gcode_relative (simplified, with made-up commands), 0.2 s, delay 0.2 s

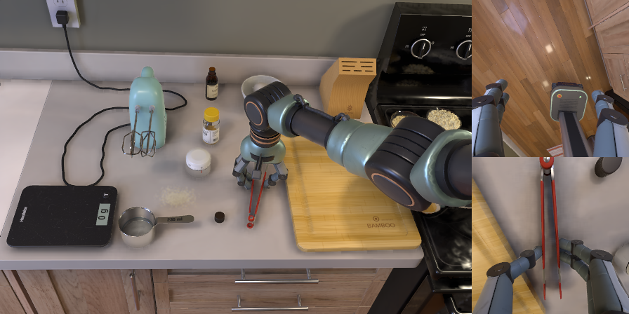R 497 -555 16, 2 -7 -100, 95 33 0, 22, tips 0 -19 144, 12 19 145, -12 20 146. L 545 238 114, 0 0 -100, 0 -100 0, 126, tips 0 75 145, 12 -74 147, -12 -74 147. Camera 262 102 832, 28 -62 -73, -88 -47 6

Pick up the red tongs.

T1 G91 G1 X0.0 Y0.4 Z18.7 A0.0 B0.0 C0.0 S7.1
